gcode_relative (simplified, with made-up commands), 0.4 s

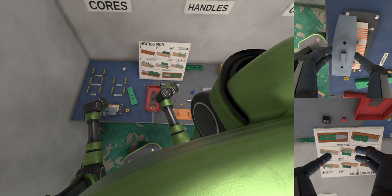R 476 -430 151, 72 -39 -57, 46 89 -3, 53, tips 0 -36 133, 12 35 134, -12 35 134. L 525 77 67, -1 0 -100, 86 -51 -1, 50, tips 0 35 145, 12 -32 146, -12 -33 146. Base. Head -28 63. Camera 88 -30 945, 39 -21 -89, -48 -88 0

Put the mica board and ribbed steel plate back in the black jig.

T1 G91 G1 X0.2 Y-0.1 Z-0.4 A0.0 B0.0 C0.0 S53.5
T2 G91 G1 X4.0 Y-3.0 Z-0.7 A0.0 B0.0 C0.0 S35.3
